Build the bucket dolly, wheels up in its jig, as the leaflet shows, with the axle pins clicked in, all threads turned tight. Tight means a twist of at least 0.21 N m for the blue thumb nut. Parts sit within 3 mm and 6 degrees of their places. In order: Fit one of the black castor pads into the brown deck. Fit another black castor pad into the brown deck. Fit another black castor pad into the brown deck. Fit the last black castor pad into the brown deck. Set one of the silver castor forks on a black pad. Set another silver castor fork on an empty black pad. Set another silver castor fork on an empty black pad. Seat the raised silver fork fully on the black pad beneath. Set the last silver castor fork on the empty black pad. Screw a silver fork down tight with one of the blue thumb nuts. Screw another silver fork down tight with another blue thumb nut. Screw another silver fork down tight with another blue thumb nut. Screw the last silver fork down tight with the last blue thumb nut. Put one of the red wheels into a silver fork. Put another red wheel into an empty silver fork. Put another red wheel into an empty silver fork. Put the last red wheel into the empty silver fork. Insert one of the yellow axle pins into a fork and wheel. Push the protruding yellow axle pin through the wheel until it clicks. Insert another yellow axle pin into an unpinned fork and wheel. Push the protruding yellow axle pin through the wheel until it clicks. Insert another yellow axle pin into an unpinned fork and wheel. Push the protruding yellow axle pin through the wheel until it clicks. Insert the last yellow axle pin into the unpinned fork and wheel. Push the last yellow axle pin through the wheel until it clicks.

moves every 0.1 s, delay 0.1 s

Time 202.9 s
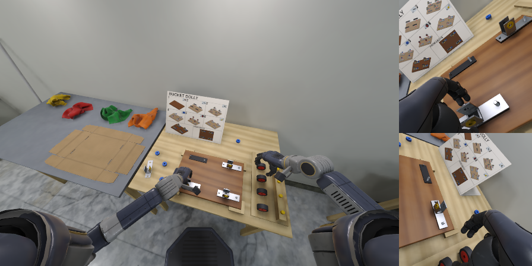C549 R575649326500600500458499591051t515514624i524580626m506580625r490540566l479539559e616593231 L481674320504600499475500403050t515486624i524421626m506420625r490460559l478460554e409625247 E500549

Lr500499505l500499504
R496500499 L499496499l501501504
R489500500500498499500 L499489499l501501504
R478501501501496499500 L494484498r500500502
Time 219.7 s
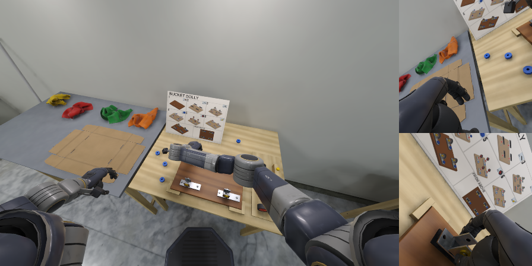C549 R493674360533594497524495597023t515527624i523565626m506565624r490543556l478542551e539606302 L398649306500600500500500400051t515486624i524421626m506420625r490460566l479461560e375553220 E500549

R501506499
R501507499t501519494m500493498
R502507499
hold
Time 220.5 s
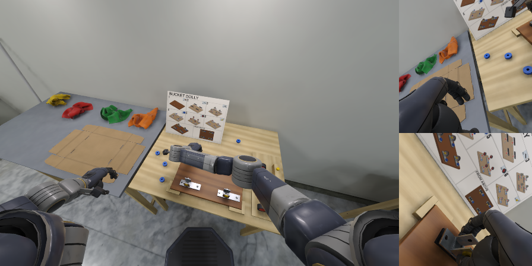C549 R493676360533594497524495597023t512527623i524564625m506566625r490543556l478542551e538606302 L398649307500600500500500400051t515486624i524421626m506420625r490460566l479461560e375553220 E500549

R501491499t505519495
R501488499
R501487499
R501487499
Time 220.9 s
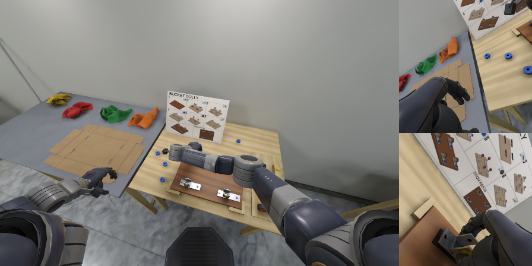C549 R493673360533594497524495597023t514527624i524565625m506565625r490543556l478542551e540606302 L398649306500600500500500400051t515486624i524421626m506420625r490460566l479461560e375553220 E500549

R501488499e502494505
R501492499
R501497499
hold
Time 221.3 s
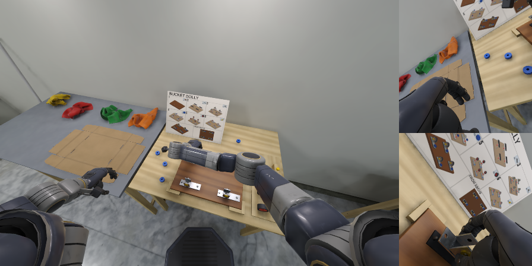C549 R493669360533594497524495597023t515527624i524565625m506565625r490543556l478542551e541604304 L398649306500600500500500400051t515486624i524421626m506420625r490460566l479461560e375553220 E500549

hold
R499501499499499499500
R498503500497498498500
R499503500
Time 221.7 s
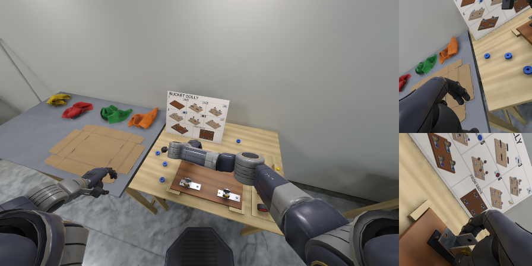C549 R492670360535594496522496597023t515527624i524565625m506565625r490543556l478542551e539604304 L398649306500600500500500400051t515486624i524421626m506420625r490460566l479461560e375553220 E500549

R500502499
R501502499t503518495i498489497
R501503499
R501505499
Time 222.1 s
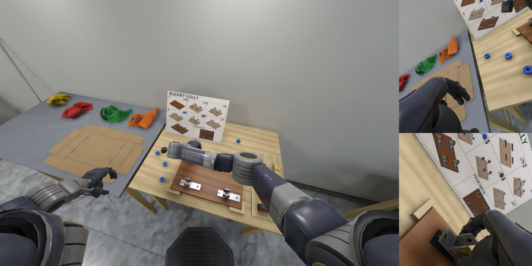C549 R492672360535594495522497598023t515527624i524565625m506565625r490543556l478542551e538604303 L398649306500600500500500400051t515486624i524421626m506420625r490460566l479461560e375553220 E500549

R501507499
R501508499
R501508499
R501506498
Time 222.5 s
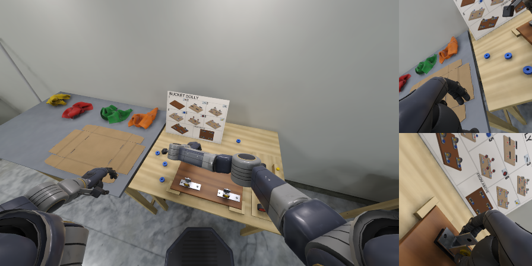C549 R492675360535594495522497598023t515527624i524565626m506565624r490543556l478542551e537605302 L398649306500600500500500400051t515486624i524421626m506420625r490460566l479461560e375553220 E500549

R501504498
Rt501519494i498488496m500493498
hold
hold
R502497499
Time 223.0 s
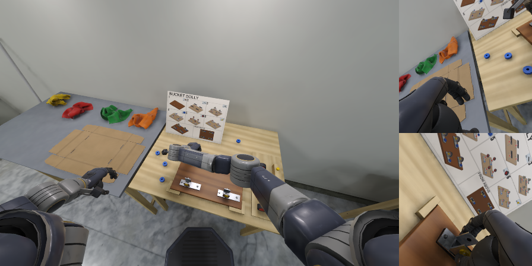C549 R492676360535594495522497597022t515527624i523565625m506565624r490543556l478542551e536605302 L398649307500600500500500400051t515486624i524421626m506420625r490460566l479461560e375553220 E500549

R502492498
R501489499
R500487499
R501487499
